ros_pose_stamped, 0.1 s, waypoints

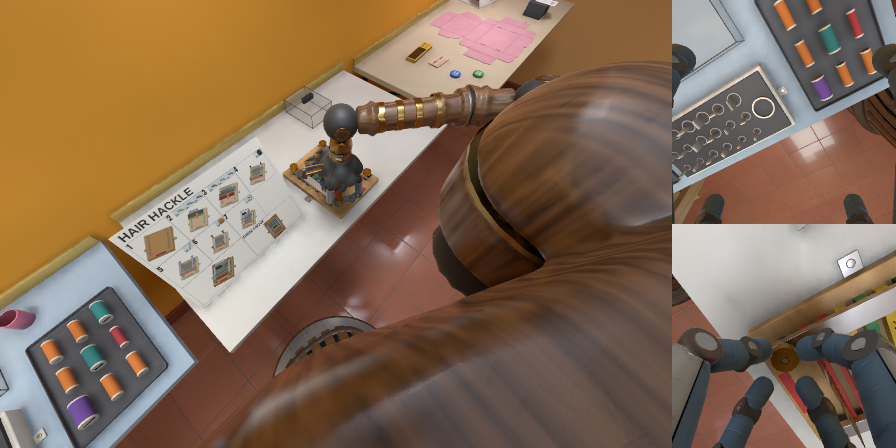R 483 -317 85, 0 0 -100, 51 -86 0, 38, tips 0 -29 179, 29 0 179, 1 29 179, -29 0 178. L 413 621 336, 0 0 -100, 50 -87 0, 195, tips 0 110 179, 110 0 179, 0 -110 179, -110 0 179. Base. Camera 88 -36 767, 40 -27 -88, -56 -83 0
right_pose: {position: {x: 0.4835, y: -0.3173, z: 0.0852}, orientation: {x: -0.964, y: -0.267, z: -0.001, w: 0.001}}
right_gripper: {position: 0.0381}
right_thumb: {thumb_x: 0.0000, thumb_y: -0.0285, thumb_z: 0.1785}
right_index: {index_x: 0.0291, index_y: -0.0001, index_z: 0.1790}
right_middle: {middle_x: 0.0006, middle_y: 0.0292, middle_z: 0.1790}
right_ring: {ring_x: -0.0287, ring_y: 0.0004, ring_z: 0.1785}
left_pose: {position: {x: 0.4132, y: 0.6208, z: 0.3360}, orientation: {x: 0.966, y: 0.258, z: 0.000, w: 0.001}}
left_gripper: {position: 0.1954}
left_thumb: {thumb_x: 0.0000, thumb_y: 0.1097, thumb_z: 0.1788}
left_index: {index_x: 0.1098, index_y: 0.0000, index_z: 0.1788}
left_middle: {middle_x: 0.0000, middle_y: -0.1098, middle_z: 0.1788}
left_ring: {ring_x: -0.1098, ring_y: 0.0000, ring_z: 0.1788}
base: {forward: 0.0000, left: 0.0000, turn_left: 0.000}

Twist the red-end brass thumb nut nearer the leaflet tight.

right_pose: {position: {x: 0.4851, y: -0.3184, z: 0.0672}, orientation: {x: -0.965, y: -0.262, z: -0.002, w: -0.001}}
right_index: {index_x: 0.0305, index_y: -0.0006, index_z: 0.1791}
right_middle: {middle_x: 0.0005, middle_y: 0.0291, middle_z: 0.1791}
right_ring: {ring_x: -0.0290, ring_y: 0.0008, ring_z: 0.1785}
left_pose: {position: {x: 0.4133, y: 0.6208, z: 0.3362}, orientation: {x: 0.967, y: 0.254, z: -0.002, w: 0.000}}
base: {forward: -0.0003, left: -0.0003, turn_left: -0.001}
